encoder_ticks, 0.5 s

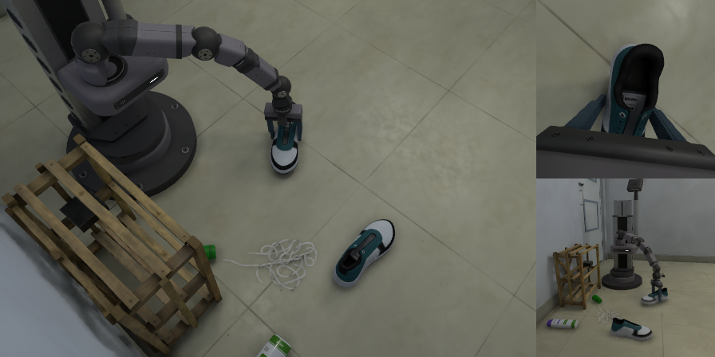R joints -49 91 49 -3 34 108, 419 407 37, 8 5 -100, 83 55 10, 92. Torso joints 245. Camera 1027 -346 1409, -34 36 -87, 74 67 -1
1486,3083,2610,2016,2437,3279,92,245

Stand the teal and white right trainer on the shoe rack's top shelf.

1503,2919,2806,2017,2413,3263,82,245
